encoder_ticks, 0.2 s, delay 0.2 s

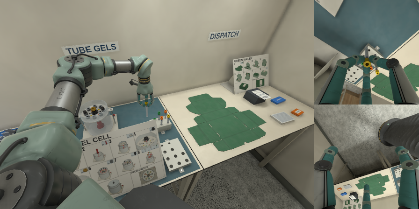R joints 6 115 19 106 -107 133 65, 309 -462 1345, 0 0 -100, 0 100 0, 142, tips 0 -82 147, 71 41 147, -71 41 147. L joints 98 53 -110 76 -110 92 27, 554 417 1059, 1 1 -100, 84 54 1, 12, tips 0 15 146, 11 -7 146, -12 -7 146. Torso joints 505. Base. Head 33 40. Camera 98 45 1549, 64 41 -65, 54 -84 0
2117,3357,2266,3258,835,3559,2786,142,0,-82,147,71,41,147,-71,41,147,3164,2646,791,2913,800,3096,2354,12,0,15,146,11,-7,146,-12,-7,146,505,0,0,2048,2421,2505

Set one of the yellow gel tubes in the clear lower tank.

2116,3356,2266,3258,835,3558,2787,142,0,-82,147,71,41,147,-71,41,147,3269,2761,743,2908,783,3184,2267,0,0,5,142,-1,1,139,0,0,139,506,0,0,2048,2420,2505
